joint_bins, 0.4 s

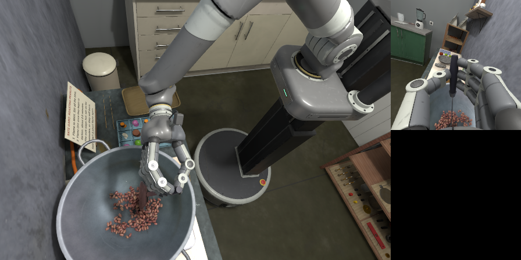R joints -14 51 -3 102 -57 -97 132, 571 376 433, -7 99 -15, 95 11 28, 9, tips 0 -22 175, 30 11 178, 0 11 178, -30 11 178. Torso joints 955. Base. Camera 615 505 950, -21 -47 -86, -98 11 18

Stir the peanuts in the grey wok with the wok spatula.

137 140 135 110 134 116 114 0 128 128 128 128 128 128 128 128 128 128 128 128 128 128 128 128
